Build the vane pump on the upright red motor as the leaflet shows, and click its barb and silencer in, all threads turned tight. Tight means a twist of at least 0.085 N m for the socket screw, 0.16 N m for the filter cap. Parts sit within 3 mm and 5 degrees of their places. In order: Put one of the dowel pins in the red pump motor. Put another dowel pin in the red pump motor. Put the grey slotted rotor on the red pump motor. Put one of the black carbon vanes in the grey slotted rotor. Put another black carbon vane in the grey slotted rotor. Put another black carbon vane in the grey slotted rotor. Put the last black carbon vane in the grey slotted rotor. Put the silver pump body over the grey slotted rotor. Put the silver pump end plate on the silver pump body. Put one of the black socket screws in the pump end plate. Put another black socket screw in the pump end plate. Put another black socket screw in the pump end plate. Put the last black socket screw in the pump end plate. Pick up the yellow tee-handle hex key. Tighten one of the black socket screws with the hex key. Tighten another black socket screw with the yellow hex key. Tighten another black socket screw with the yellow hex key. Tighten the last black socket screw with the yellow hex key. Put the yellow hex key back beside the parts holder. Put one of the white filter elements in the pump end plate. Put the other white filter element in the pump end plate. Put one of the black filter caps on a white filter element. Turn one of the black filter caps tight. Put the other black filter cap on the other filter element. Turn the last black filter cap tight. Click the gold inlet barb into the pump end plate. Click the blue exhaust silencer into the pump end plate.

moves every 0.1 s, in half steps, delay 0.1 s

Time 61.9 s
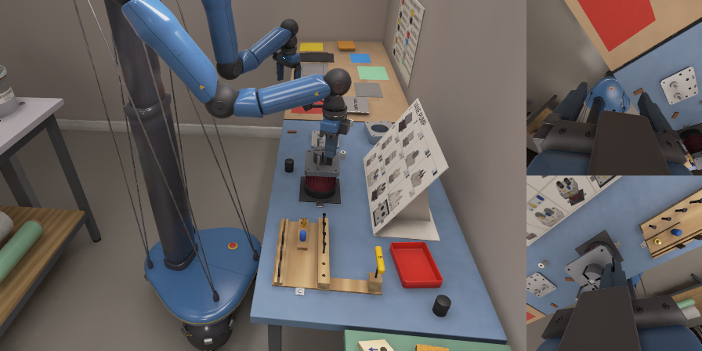C536 R545659489500600499460499408005e466612489 L520666645500600500565500424094e461627594

R511484569502466500500
R502498544502480500500
R498506521500490500500
R497508507
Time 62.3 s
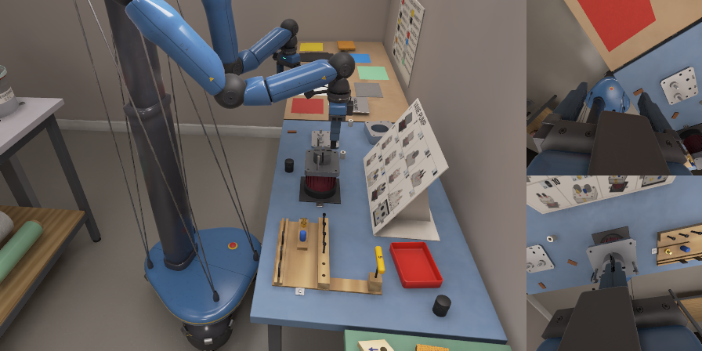C536 R549655504500600500487500401005e470609495 L520666645500600500565500424094e461627594

R498506502
hold
R498500502
hold
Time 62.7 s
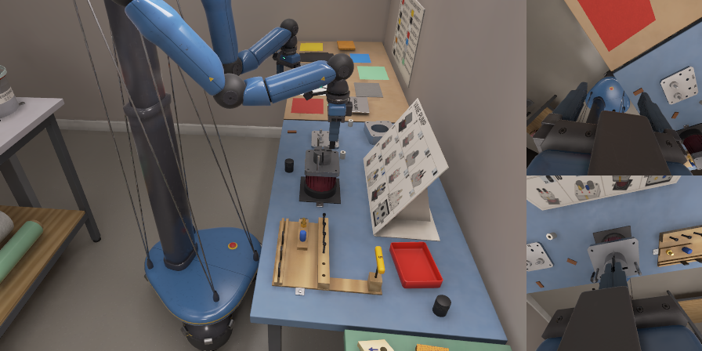C536 R549656505500600499488499401005e470609496 L520666645500600500565500424094e461627594

hold
hold
R502502500498500500500
R504506499496500501500
